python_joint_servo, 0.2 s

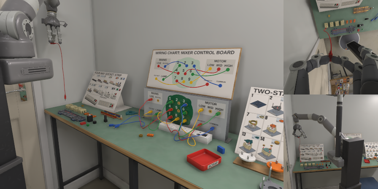R joints -26 47 22 47 -51 117 123, 592 395 493, -14 -3 -99, -50 -86 10, 5, tips 0 -16 158, 30 94 177, 0 12 160, -30 94 176. Torso joints 968. Base. Camera -404 -715 416, 90 39 -22, 39 -92 -1
arm.servo_j([-0.454, 0.820, 0.383, 0.820, -0.894, 2.049, 2.153])
arm.gripper.move(0.005)
arm.move_thumb(0.000, -0.016, 0.158)
arm.move_index(0.030, 0.094, 0.177)
arm.move_middle(0.000, 0.012, 0.160)
arm.move_ring(-0.030, 0.094, 0.176)
torso.move(0.968)
base.move(0.000, 0.000, 0.000)

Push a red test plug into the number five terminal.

arm.servo_j([-0.419, 0.755, 0.387, 0.896, -0.907, 2.061, 2.032])
arm.gripper.move(0.000)
arm.move_thumb(0.000, -0.008, 0.153)
arm.move_middle(0.000, 0.001, 0.153)
